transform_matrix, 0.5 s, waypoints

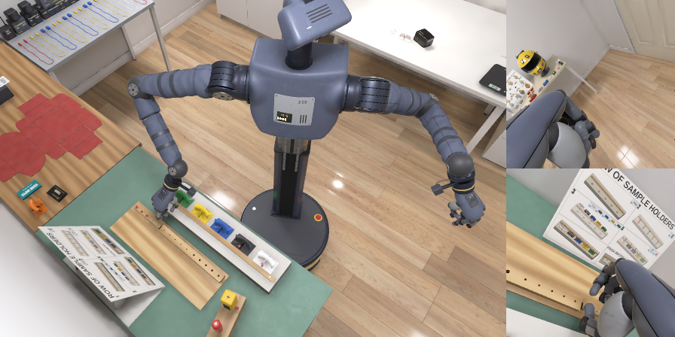R 336 -444 156, 2 1 -100, 80 -60 1, 4, tips 17 33 107, 18 61 108, 6 43 74, -10 40 66, -22 39 59. L 301 566 343, 1 0 -100, -75 -67 0, 0, tips 21 -44 80, 18 -47 124, 6 -44 74, -10 -40 66, -22 -38 60. Base. Camera 897 37 1444, -53 -12 -84, -17 98 -3
right matrix: 0.597 0.802 0.017 0.336 0.802 -0.598 0.009 -0.444 0.017 0.008 -1.000 0.156; gripper: 0.004; thumb: 0.017 0.033 0.107; index: 0.018 0.061 0.108; middle: 0.006 0.043 0.074; ring: -0.010 0.040 0.066; little: -0.022 0.039 0.059
left matrix: 0.665 -0.746 0.005 0.301 -0.746 -0.665 -0.001 0.566 0.004 -0.003 -1.000 0.343; gripper: 0.000; thumb: 0.021 -0.044 0.080; index: 0.018 -0.047 0.124; middle: 0.006 -0.044 0.074; ring: -0.010 -0.040 0.066; little: -0.022 -0.038 0.060
base: 0.000 0.000 0.000

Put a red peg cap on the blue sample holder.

right matrix: 0.962 0.275 0.005 0.311 0.275 -0.962 -0.008 -0.552 0.003 0.009 -1.000 0.102; middle: 0.006 0.043 0.075; ring: -0.010 0.040 0.065; little: -0.022 0.040 0.058
left matrix: 0.664 -0.748 0.005 0.302 -0.748 -0.664 0.001 0.566 0.002 -0.004 -1.000 0.344; thumb: 0.022 -0.044 0.080; index: 0.017 -0.049 0.125; middle: 0.006 -0.043 0.074; ring: -0.010 -0.040 0.067; little: -0.023 -0.039 0.060
base: 0.000 0.000 -0.001
